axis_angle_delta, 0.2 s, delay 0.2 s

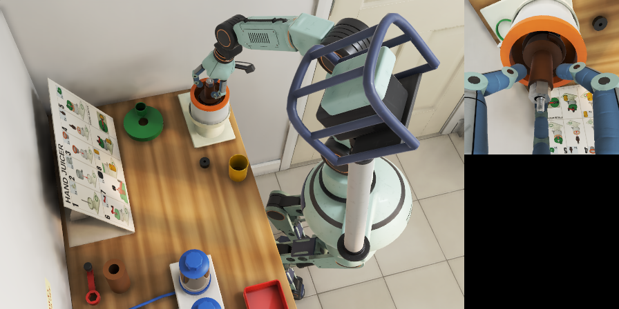R 392 -126 228, 25 2 -97, 27 96 8, 41, tips 0 -29 146, 25 14 147, -24 14 146. Base. Camera 113 863 1570, 10 -50 -86, -97 -26 4

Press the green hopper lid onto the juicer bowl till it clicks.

position: 3.4 0.9 5.3; rotation: -0.46 -0.45 -0.76 2.9; gripper: 14.2; thumb: 0.0 -5.3 0.1; index: 4.4 2.6 0.1; middle: -4.4 2.6 0.1
